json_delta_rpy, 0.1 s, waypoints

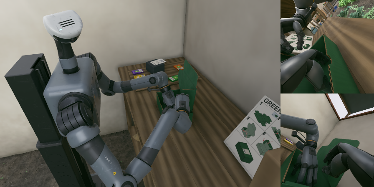R 546 57 960, 28 70 -66, 24 61 75, 11, tips 17 33 124, 25 60 125, 6 60 125, -14 59 120. L 520 122 840, 21 0 -98, -19 98 -4, 78, tips 15 1 123, 28 -94 125, 6 -94 124, -17 -94 121. Base. Camera 249 -738 1613, 8 82 -57, 99 -15 -6

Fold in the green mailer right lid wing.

{"right": {"position": {"x": 9.4, "y": 14.2, "z": 0.0}, "rotation": {"roll": 0.0, "pitch": 0.3, "yaw": 2.8}, "thumb": {"thumb_x": 0.1, "thumb_y": 0.1, "thumb_z": 0.0}, "index": {"index_x": -0.1, "index_y": 0.3, "index_z": -0.4}, "middle": {"middle_x": 0.0, "middle_y": 1.2, "middle_z": 0.4}, "ring": {"ring_x": -0.6, "ring_y": 1.7, "ring_z": 0.5}}, "left": {"position": {"x": 0.3, "y": -0.6, "z": -6.3}, "rotation": {"roll": -1.1, "pitch": 0.3, "yaw": 0.7}, "grip": 0.78, "thumb": {"thumb_x": 2.6, "thumb_y": -3.3, "thumb_z": 0.6}, "index": {"index_x": -0.4, "index_y": -0.2, "index_z": 0.0}, "middle": {"middle_x": 0.0, "middle_y": -0.8, "middle_z": 0.0}, "ring": {"ring_x": 0.1, "ring_y": -0.3, "ring_z": 0.0}}}
